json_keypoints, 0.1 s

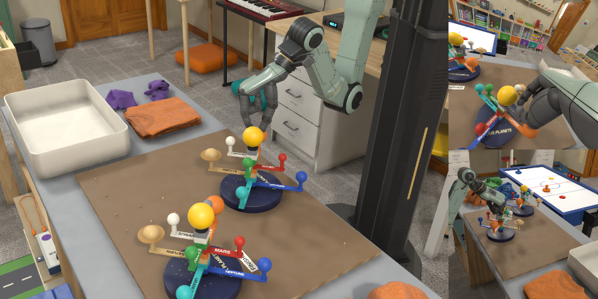R 444 240 953, 3 25 -97, 99 -12 0, 1, tips 16 42 148, 27 70 150, 8 54 76, -13 51 67. Base. Camera 691 1274 1543, -13 -84 -53, -99 16 0
{"arm": {"points": [440.7, 209.3, 1068.6, 433.9, 240.9, 952.5, 454.6, 238.3, 952.5], "thumb": [15.8, 42.1, 147.7], "index": [27.1, 69.7, 149.8], "middle": [8.3, 54.4, 75.6], "ring": [-13.4, 51.4, 67.3]}, "base": [0.0, 0.0, 0.000]}

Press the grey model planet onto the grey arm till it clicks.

{"arm": {"points": [440.5, 209.2, 1070.9, 434.4, 240.9, 955.0, 454.3, 238.5, 955.0], "thumb": [22.9, 64.1, 140.2], "index": [25.4, 48.6, 141.4], "middle": [8.2, 53.6, 76.3], "ring": [-13.4, 50.5, 67.9]}, "base": [0.1, 0.0, 0.000]}
